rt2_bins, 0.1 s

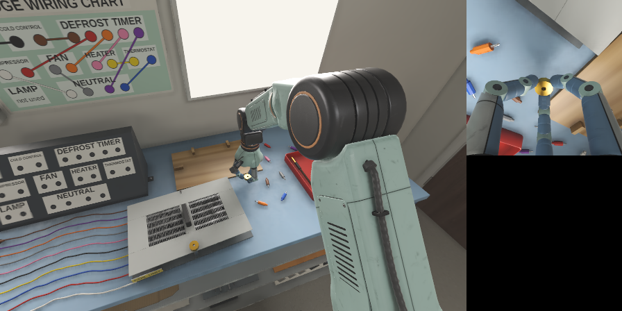R 518 -18 48, 1 0 -100, 99 12 1, 20, tips 0 -18 146, 15 9 146, -16 10 146. Base. Camera 55 185 633, 69 -22 -69, -30 -95 0

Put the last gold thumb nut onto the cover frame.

0 128 132 139 128 128 172 245 128 129 127 127 126 127 129 128 127 128 128 128
